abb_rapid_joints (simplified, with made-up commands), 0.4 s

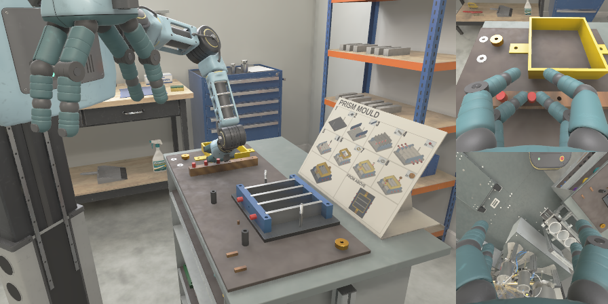R joints -43 133 60 104 -59 89 138, 429 -195 456, 0 0 -100, 0 100 0, 112, tips 19 -66 131, 19 66 131, -19 66 131, -19 -66 131. L joints 51 78 -112 99 -124 89 87, 128 556 69, -58 57 -58, 70 72 0, 29, tips 18 23 131, 19 -23 131, -19 -13 129, -19 12 129. Torso joints 890. Base. Camera 709 -457 539, -44 82 -37, 89 46 -3
T_ROB_R: MoveAbsJ [-43.2,132.6,59.6,104.0,-58.9,89.5,138.2], v10, fine, tool0;
T_ROB_R: g_MoveTo 111.7;
T_ROB_R: Set_thumb [18.6,-65.8,131.2];
T_ROB_R: Set_index [18.6,65.7,131.2];
T_ROB_R: Set_middle [-18.6,65.7,131.2];
T_ROB_R: Set_ring [-18.6,-65.7,131.2];
T_ROB_L: MoveAbsJ [51.0,77.8,-112.4,99.1,-123.6,89.0,87.2], v10, fine, tool0;
T_ROB_L: g_MoveTo 29.0;
T_ROB_L: Set_thumb [18.1,22.6,131.4];
T_ROB_L: Set_index [18.6,-22.6,131.1];
T_ROB_L: Set_middle [-18.6,-12.6,129.2];
T_ROB_L: Set_ring [-18.6,12.5,129.3];
Set_torso [890.3];
Set_base [0.0,0.0,0.0];

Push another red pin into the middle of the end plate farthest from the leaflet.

T_ROB_R: MoveAbsJ [-43.2,132.5,59.6,104.1,-58.9,89.5,138.2], v10, fine, tool0;
T_ROB_L: MoveAbsJ [53.4,83.4,-110.8,106.2,-124.8,93.0,84.1], v80, fine, tool0;
T_ROB_L: g_MoveTo 28.9;
T_ROB_L: Set_thumb [18.1,22.8,131.4];
T_ROB_L: Set_index [18.6,-22.9,131.5];
T_ROB_L: Set_middle [-18.6,0.9,123.4];
T_ROB_L: Set_ring [-18.6,-0.6,123.6];
Set_base [-0.1,-0.1,0.0];
